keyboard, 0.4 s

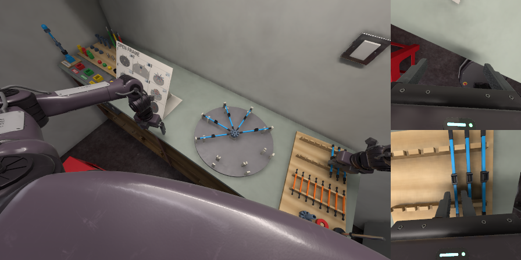R 648 672 210, 12 97 23, 88 0 -48, 20. L -221 656 388, 0 100 0, 96 0 -26, 110. Base. Camera 1484, 0 86 51, 100 0 0

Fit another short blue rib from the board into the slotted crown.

R> f12 w1 x20
